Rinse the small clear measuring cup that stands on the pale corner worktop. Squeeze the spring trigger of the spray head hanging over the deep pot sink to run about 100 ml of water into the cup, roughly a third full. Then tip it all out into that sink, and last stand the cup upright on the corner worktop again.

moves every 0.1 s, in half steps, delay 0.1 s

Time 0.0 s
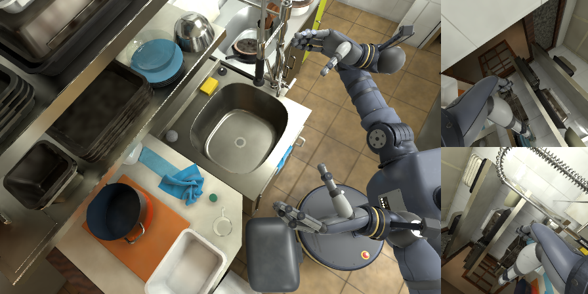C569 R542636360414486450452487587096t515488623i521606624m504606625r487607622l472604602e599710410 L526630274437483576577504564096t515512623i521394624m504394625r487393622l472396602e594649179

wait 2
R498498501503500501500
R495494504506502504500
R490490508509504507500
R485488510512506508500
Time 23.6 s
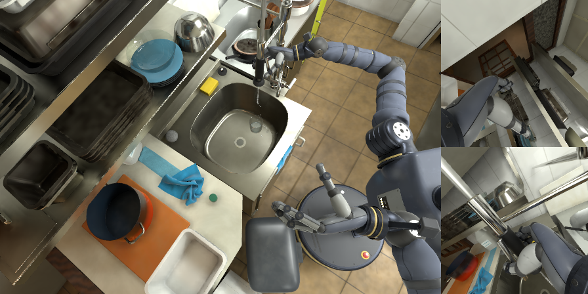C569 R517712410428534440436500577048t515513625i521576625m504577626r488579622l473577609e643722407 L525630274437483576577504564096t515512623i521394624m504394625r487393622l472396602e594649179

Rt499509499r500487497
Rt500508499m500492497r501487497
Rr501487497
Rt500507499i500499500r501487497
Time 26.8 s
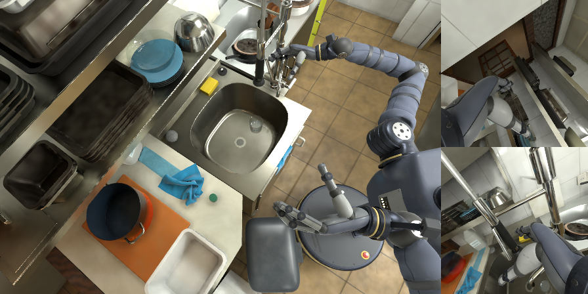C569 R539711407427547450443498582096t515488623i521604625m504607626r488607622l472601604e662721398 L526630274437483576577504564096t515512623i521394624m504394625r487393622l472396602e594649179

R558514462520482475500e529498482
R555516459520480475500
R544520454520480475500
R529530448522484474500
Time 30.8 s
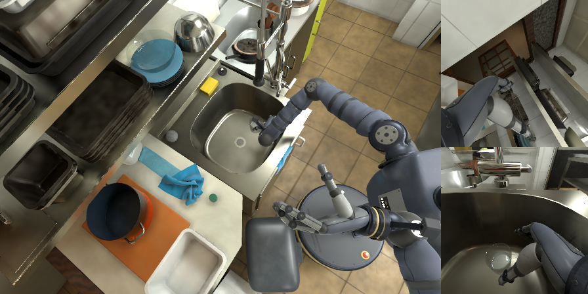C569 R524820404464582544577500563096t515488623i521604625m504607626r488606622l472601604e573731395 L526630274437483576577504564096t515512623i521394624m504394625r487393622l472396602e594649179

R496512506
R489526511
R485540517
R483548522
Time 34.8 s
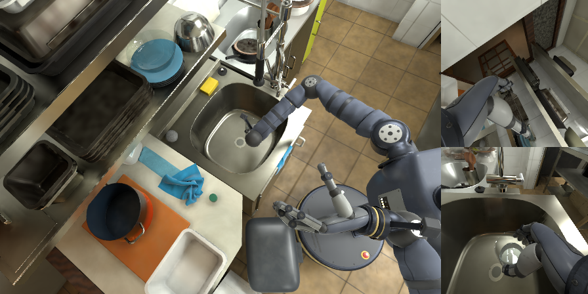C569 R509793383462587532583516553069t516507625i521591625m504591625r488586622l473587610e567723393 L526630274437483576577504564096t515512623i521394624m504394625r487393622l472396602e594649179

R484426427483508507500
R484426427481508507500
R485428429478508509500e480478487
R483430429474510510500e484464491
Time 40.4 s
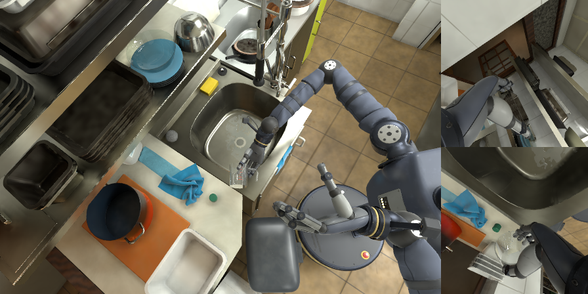C569 R492760320442499419499600500069t515507624i521591625m504591625r488584621l472589609e584717405 L526630274437483576577504564096t515512623i521394624m504394625r487393622l472396602e594649179

R491492467524480518500
R493492466524480518500r500497500l500499500
R493492466523480521500
R493492466523480521500
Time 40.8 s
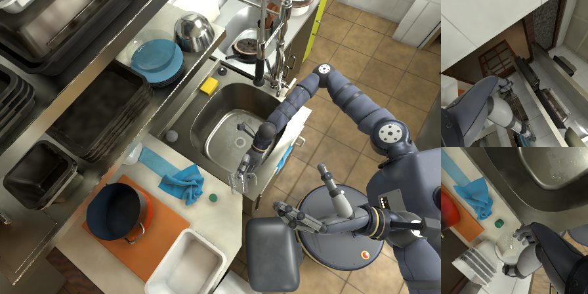C569 R491759313454508411483597517069t515507624i521591625m504591625r488584621l472588609e578718402 L526630274437483576577504564096t515512623i521394624m504394625r487393622l472396602e594649179

R491492467523482519500e468498480
R490492465523482519500l500499500
R490492465525480520500
R492494462525480520500
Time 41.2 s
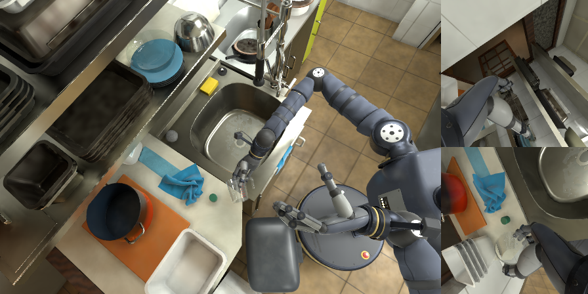C569 R489758305466518408466589530069t515507624i521591625m504591625r487584621l472587609e572718398 L526630274437483576577504564096t515512623i521394624m504394625r487393622l472396602e594649179

R490492463523480521500
R490494463523480519500
R490494463524480518500
R487496462525482520500
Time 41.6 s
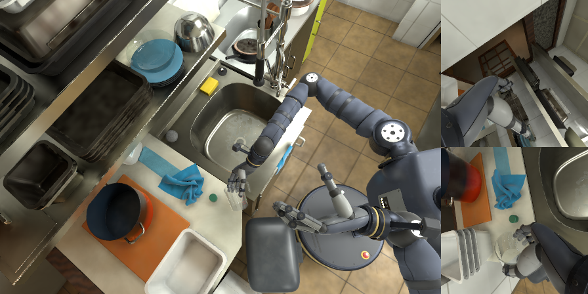C569 R487757296478533408446574540069t515507624i521591625m504591625r487584621l472586609e563719391 L526630274437483576577504564096t515512623i521394624m504394625r487393622l472396602e594649179

R487496462523482521500
R487498462523480519500
R485498463524480518500
R483498464523480521500
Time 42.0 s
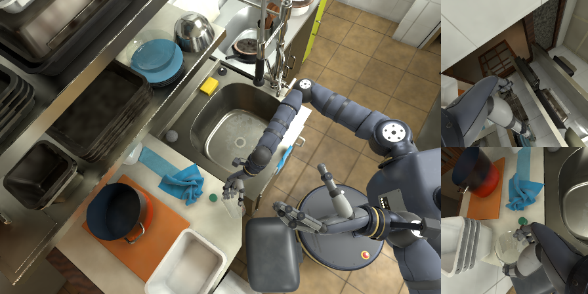C569 R484757289485545412431559542069t515507624i521591625m504591625r487584621l472586609e558719386 L526630274437483576577504564096t515512623i521394624m504394625r487393622l472396602e594649179

R483502464523480521500e469488465
R484504465525482520500e471490464
R482504466525482520500e473494464
R480506467523480519500
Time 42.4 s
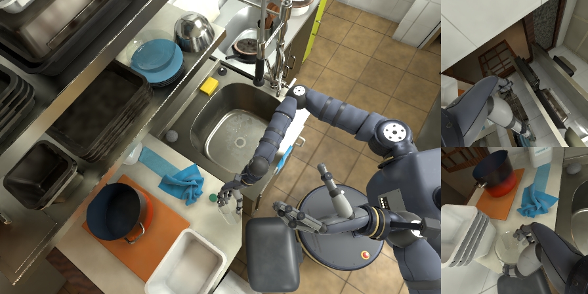C569 R480759281490560421416537540069t515507624i521591625m504591625r487584621l472586609e550717377 L526630274437483576577504564096t515512623i521394624m504394625r487393622l472396602e594649179

R479508470523480519500
R481510469523480521500
R480510467525480520500
R480514467525482520500
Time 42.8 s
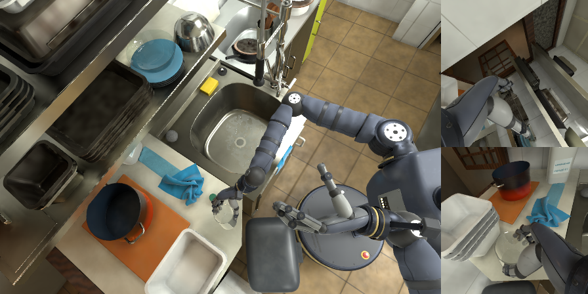C569 R476762274492573432406518531069t515507624i521591625m504591625r487584621l472586609e545716369 L526630274437483576577504564096t515512623i521394624m504394625r487393622l472396602e594649179

R480518465523482521500
R480530467520484518500
R482540471516486513500
R487546479509492507500
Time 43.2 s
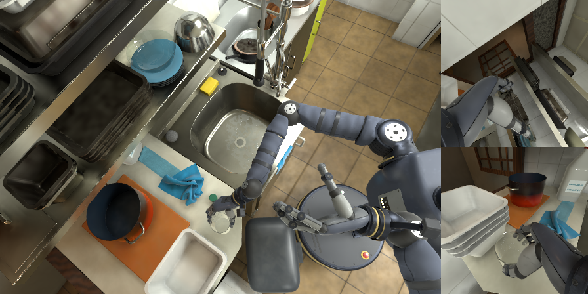C569 R471768268490581443402502520069t515507624i521591625m504591625r487584621l472586609e541718360 L526630274437483576577504564096t515512623i521394624m504394625r487393622l472396602e594649179

R493544488
R496534495
R499524498
R500514500
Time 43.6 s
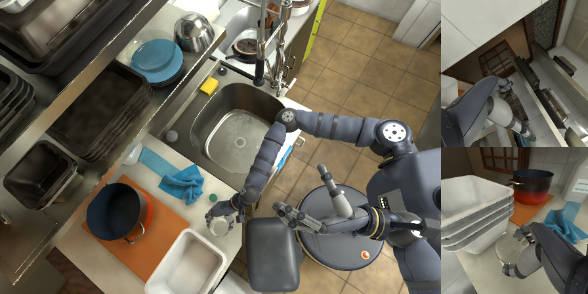C569 R470776266489582443402500519069t515507624i521591625m504591625r487584621l472586609e540722356 L526630274437483576577504564096t515512623i521394624m504394625r487393622l472396602e594649179

R500510500
hold
L500500500
hold
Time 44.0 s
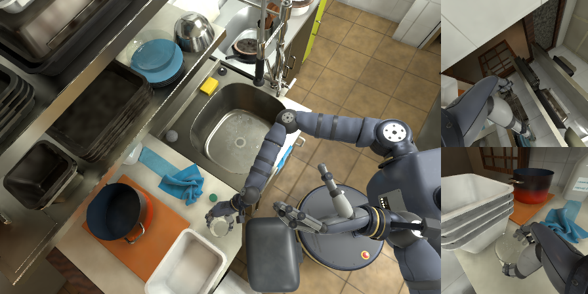C569 R470777266489582443402500519069t515507624i521591625m504591625r487584621l472586609e540722356 L526630274437483576577504564096t515512623i521394624m504394625r487393622l472396602e594649179

hold
Rt500515499i499491500m500496500r500498500
Rt499500500i500499500m500499500r500499500
Rt500499500i500502500m500502500r500502500l500502500
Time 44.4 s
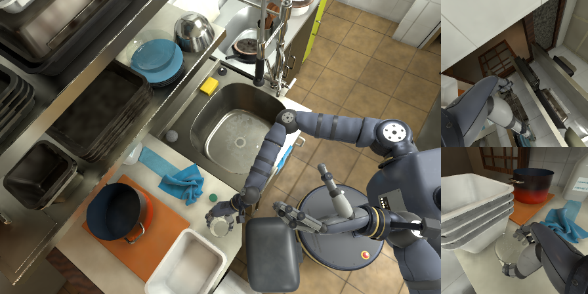C569 R470777266489582443402500519070t515506624i521591625m504591625r487584621l472586609e540722356 L526630274437483576577504564096t515512623i521394624m504394625r487393622l472396602e594649179

Rt500498500i500503500m500503500r500503500l500503500
Rt500497500i500504500m500504500r500505500l501501500
Rt500490500i500507500m500508500r500511500l500506498
Rt500484499i500509500m500513500r500515500l500514494
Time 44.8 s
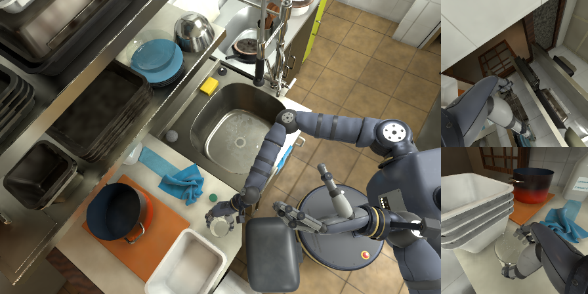C569 R470778266489582444402500519077t515503624i522595625m504594625r487588621l473589609e540723356 L526630274437483576577504564096t515512623i521394624m504394625r487393622l472396602e594649179

Rr500516500l499514494
Rt500493499i499505499m500505500
hold
hold
